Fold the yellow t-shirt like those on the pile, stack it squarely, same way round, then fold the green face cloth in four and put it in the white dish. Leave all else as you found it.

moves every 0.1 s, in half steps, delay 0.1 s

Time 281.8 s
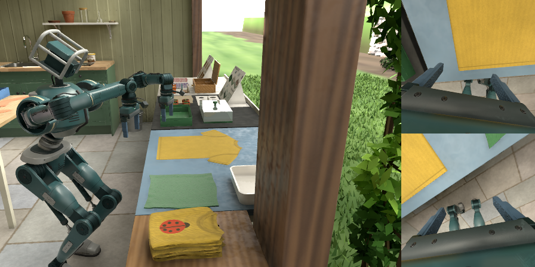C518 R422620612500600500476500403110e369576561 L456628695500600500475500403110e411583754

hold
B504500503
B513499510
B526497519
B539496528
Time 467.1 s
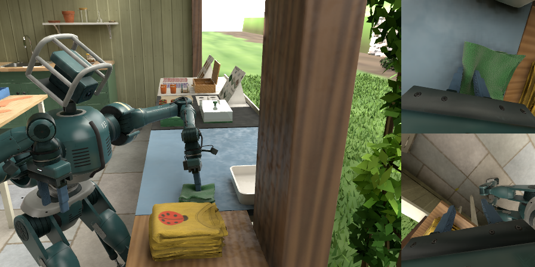C518 R407611438500600500413500550060e343586413 L500657544514595473493474404025e481594632

L500504497492502501500
L498504496492502501494
L499506494492502501500
L499506494493502502500
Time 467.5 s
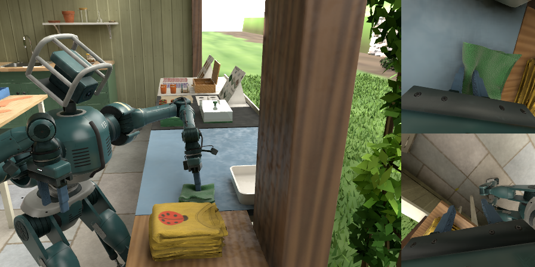C518 R407611439500600500413500550060e343586413 L499657543514593467493467406020e479595634

L500506497496500502500
L500506497500500500490
L500506497500500500490
L500506500500500500492
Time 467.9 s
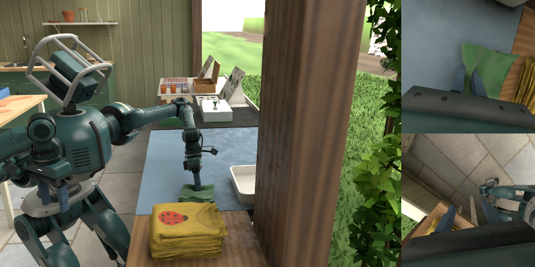C518 R407611438500600500413500550060e343586413 L500657542514592464492465407016e479596635

L500506500502500501492
L500508500502500501493
L500508500502500501494
L502510501502500501494
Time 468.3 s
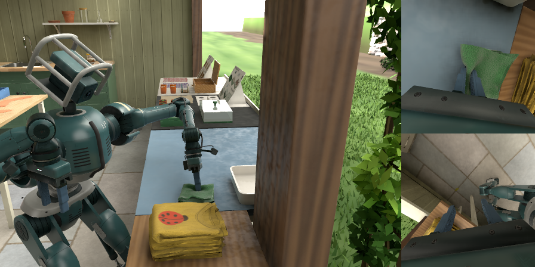C518 R407611438500600500413500550060e343586413 L499657542514592464492464407012e479596635

L502510501502500501494
L500508500502500501494
hold
hold
L500510503
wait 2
L500498500
L500486500
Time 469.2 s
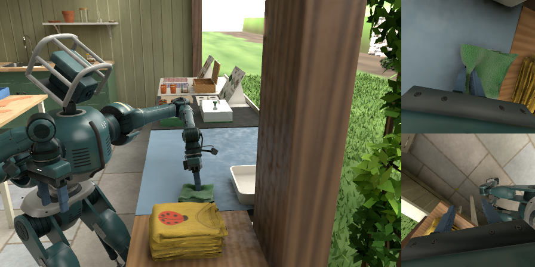C518 R407611438500600500413500550060e343586413 L499657542513592463492464407011e478596635

L500478500504500501500
L500470497
L501464496503498500500
L501464496504498501500
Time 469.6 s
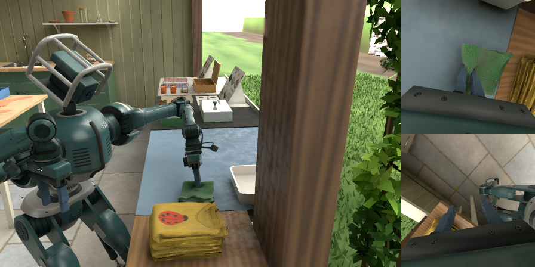C518 R407611438500600500413500550060e343586413 L499651542513593465492466406010e479594634

L500462493
L499460492504500501500
L499458492506500499500e509476484
L500458490e508472483
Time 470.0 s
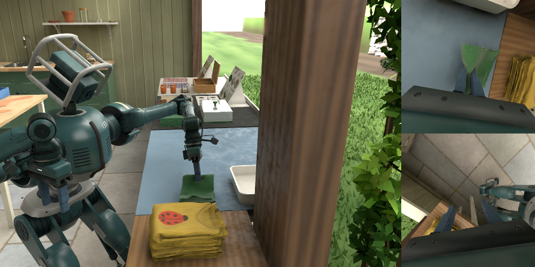C518 R407611438500600500413500550060e343586413 L499644541513594468493469405010e480592632

L501458488506498499500e510478483
L501458488e511484478
L504458488504500501500e509480482
L504458488504500501500
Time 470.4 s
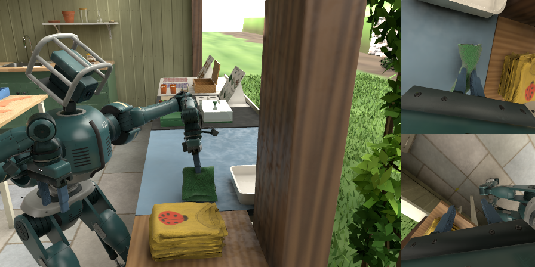C518 R407611438500600500413500550060e343586413 L500634538514595471494472404010e483586627

L506458489506498499500
L507460488506498499500
L511462488503498500500
L514464491503496500500
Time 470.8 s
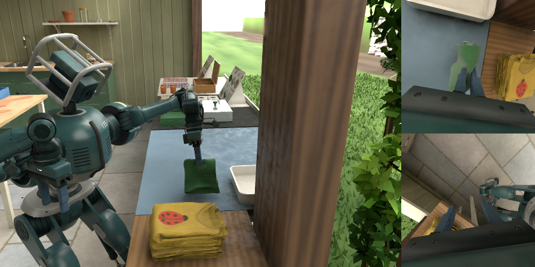C518 R407611438500600500413500550060e343586413 L501625535514596475494475403010e485581622

L523466492503496500500
L528466493503494500500
L532468494503494500500
L534472495503494500500
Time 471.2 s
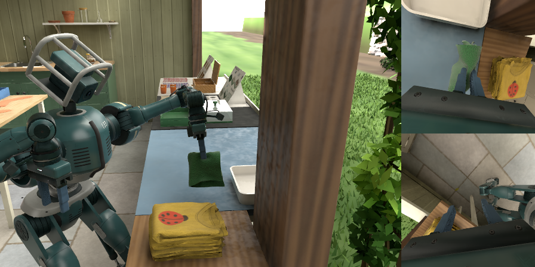C518 R407611438500600500413500550060e343586413 L506618534514596477497477403010e486579619

L522484497
L508494499
L500498500501500498500
L500500500
